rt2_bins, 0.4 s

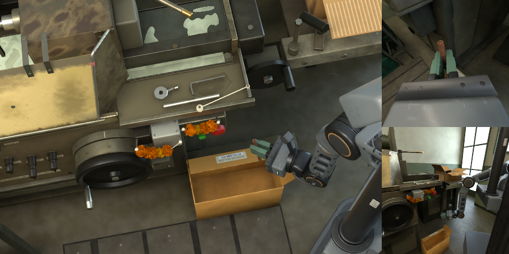R 121 497 516, -13 98 -18, 99 14 1, 9. Camera -461 198 2188, 29 27 -92, 57 -82 -6

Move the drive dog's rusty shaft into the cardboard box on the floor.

0 129 128 128 128 128 128 185
